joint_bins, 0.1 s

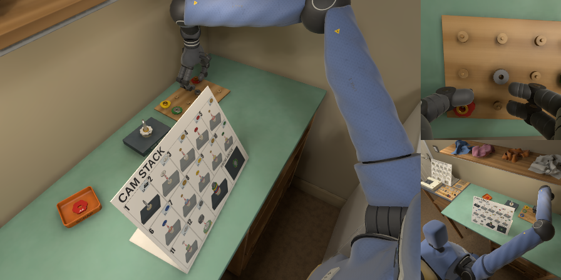R joints 131 29 -145 70 -74 44 28, 908 -433 48, -1 1 -100, -3 100 1, 48, tips 0 -36 159, 15 34 160, -15 34 161. Torso joints 335. Base. Camera 245 228 738, 44 -49 -75, -77 -64 -3

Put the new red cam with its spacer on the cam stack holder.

124 126 124 116 128 133 119 80 128 128 128 128 128 128 128 128 128 128 128 128 128
